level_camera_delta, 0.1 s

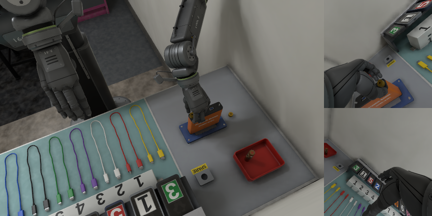R -200 395 281, 0 100 0, 40 0 -92, 81, tips 13 -10 103, 18 89 104, 3 90 105, -11 90 102, -24 88 86. L 56 646 363, 0 100 0, -48 0 88, 26, tips 15 -19 105, 20 -57 105, 5 -57 105, -8 -34 55, -18 -33 50. Base. Camera 774, -5 85 52, 100 6 0

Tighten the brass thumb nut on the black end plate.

R499500500500500500500 L499499501500500500498t498498500i500500500m500501500r500500500l500500500 B500500500
